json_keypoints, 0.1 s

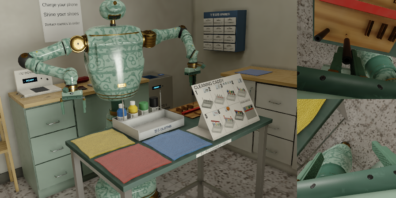R 272 -332 114, 16 -4 -99, -29 -96 0, 110. L 209 492 155, 0 0 -100, 26 -97 0, 17. Base. Camera 1879 -486 610, -90 35 -27, 37 93 -5
{"right": {"points": [253.1, -327.2, 232.3, 291.0, -270.2, 114.2, 253.7, -394.7, 113.7]}, "left": {"points": [208.4, 491.0, 274.5, 213.8, 473.7, 154.5, 204.1, 509.5, 154.6]}, "base": [0.0, 0.0, 0.000]}

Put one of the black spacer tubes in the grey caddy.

{"right": {"points": [253.4, -327.4, 232.3, 291.3, -270.4, 114.3, 254.0, -394.9, 113.7]}, "left": {"points": [214.8, 483.8, 300.5, 217.2, 475.1, 180.4, 212.0, 494.5, 180.6]}, "base": [0.0, 0.1, 0.000]}
